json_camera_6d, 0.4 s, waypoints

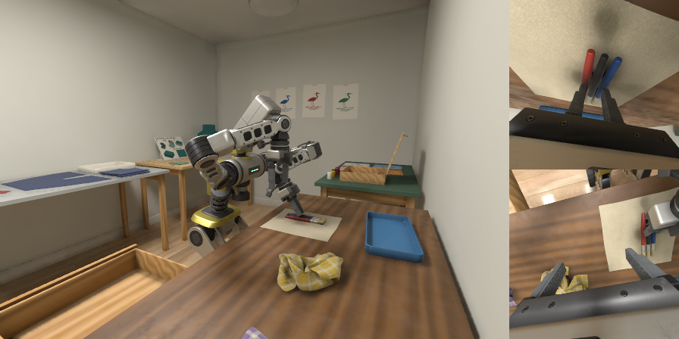R 87 47 920, 0 99 17, 47 -15 87, 110. L 197 184 1109, 49 87 -11, 46 -15 87, 28. Base. Camera 1203, 0 -99 -17
{"right": {"position": [0.087, 0.047, 0.920], "rotation": [-0.882, -0.083, 0.464, 0.472, -0.147, 0.869], "gripper": 0.110}, "left": {"position": [0.197, 0.184, 1.109], "rotation": [-0.743, 0.473, 0.473, 0.460, -0.150, 0.875], "gripper": 0.028}, "base": [0.000, 0.000, 0.000]}

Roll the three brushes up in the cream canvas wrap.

{"right": {"position": [0.082, 0.057, 0.940], "rotation": [-0.882, -0.072, 0.466, 0.472, -0.150, 0.869], "gripper": 0.030}, "left": {"position": [0.213, 0.148, 1.103], "rotation": [-0.786, 0.376, 0.490, 0.473, -0.143, 0.869], "gripper": 0.028}, "base": [0.000, 0.000, 0.000]}
